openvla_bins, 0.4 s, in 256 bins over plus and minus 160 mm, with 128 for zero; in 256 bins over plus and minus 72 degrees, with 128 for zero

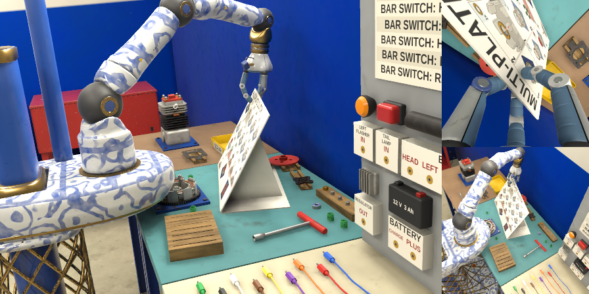R 115 -159 1627, -6 96 27, -47 -26 84, 4, tips 0 -6 147, 15 9 147, -4 5 148. Base. Camera 1355, -9 -96 -28

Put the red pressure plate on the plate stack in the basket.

117 129 124 128 122 127 0 128 132 126 124 126 126 131 126 125 128 128 128
